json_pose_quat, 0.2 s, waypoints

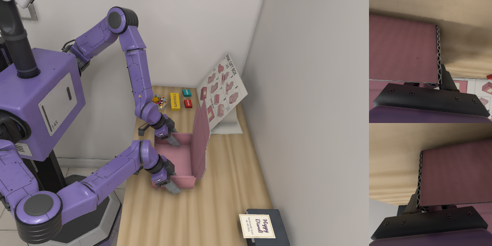R 580 -104 26, 59 6 -80, -20 98 -7, 40. L 537 125 26, 58 18 -80, -19 98 8, 41. Base. Camera 623 -639 840, -5 73 -68, 98 16 10
{"right": {"position": [0.580, -0.104, 0.026], "rotation": [0.313, -0.107, 0.944, -0.004], "gripper": 0.040}, "left": {"position": [0.537, 0.125, 0.026], "rotation": [0.310, -0.077, 0.945, 0.068], "gripper": 0.041}, "base": [0.000, 0.000, 0.000]}

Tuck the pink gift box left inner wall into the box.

{"right": {"position": [0.583, -0.103, 0.024], "rotation": [0.331, -0.107, 0.938, -0.009], "gripper": 0.037}, "left": {"position": [0.539, 0.125, 0.018], "rotation": [0.321, -0.075, 0.941, 0.073]}}
